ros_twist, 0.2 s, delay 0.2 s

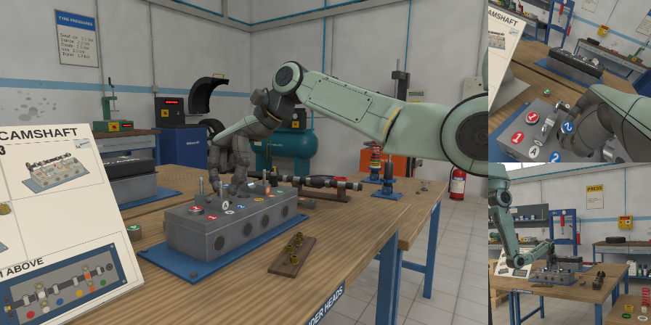R 592 174 974, -8 25 -97, 95 33 1, 14, tips 20 33 148, 21 77 150, 8 54 76, -14 51 67. Camera 11 483 1138, 84 -52 -17, -53 -85 -1

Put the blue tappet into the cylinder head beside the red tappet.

twist: {linear: {x: -0.006, y: -0.004, z: -0.054}, angular: {x: 0.00, y: 0.00, z: 0.00}}
gripper: {position: 0.000}
thumb: {thumb_x: 0.000, thumb_y: 0.000, thumb_z: 0.000}
index: {index_x: 0.000, index_y: 0.000, index_z: 0.000}
middle: {middle_x: 0.000, middle_y: 0.000, middle_z: 0.000}
ring: {ring_x: 0.000, ring_y: 0.000, ring_z: 0.000}
